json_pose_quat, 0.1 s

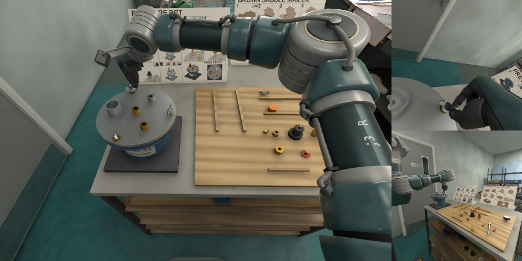R 602 195 181, 7 3 -100, 69 72 7, 0, tips 16 40 124, 16 54 126, 7 45 63, -10 43 56, -22 42 51. Base. Head 0 52. Camera 130 -1 540, 62 0 -79, 0 -100 0
{"arm": {"position": [0.602, 0.195, 0.181], "rotation": [0.025, 0.373, 0.927, 0.027], "gripper": 0.000, "thumb": [0.016, 0.040, 0.124], "index": [0.016, 0.054, 0.126], "middle": [0.007, 0.045, 0.063], "ring": [-0.010, 0.043, 0.056], "little": [-0.022, 0.042, 0.051]}, "base": [0.000, 0.000, 0.000], "head": [0.000, 0.901]}

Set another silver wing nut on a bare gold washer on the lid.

{"arm": {"position": [0.601, 0.193, 0.178], "rotation": [0.008, 0.373, 0.928, -0.001], "index": [0.016, 0.055, 0.126], "ring": [-0.010, 0.044, 0.055], "little": [-0.021, 0.041, 0.051]}}
